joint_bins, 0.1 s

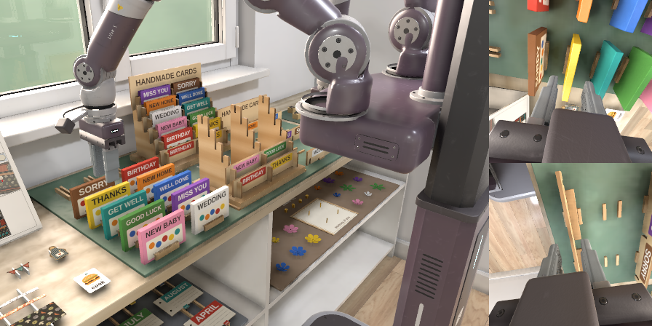R joints 4 9 59 110 -42 2 -53, 290 -213 859, 0 -3 -100, 100 0 0, 30. L joints 29 49 16 80 -3 34 -116, 466 422 886, 0 3 -100, -100 -1 0, 36. Torso joints 745. Base. Camera -298 857 1289, 59 -69 -42, -76 -65 1

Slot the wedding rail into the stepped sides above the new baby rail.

129 128 128 128 127 128 128 81 128 128 128 128 128 128 128 96 128 128 128 128
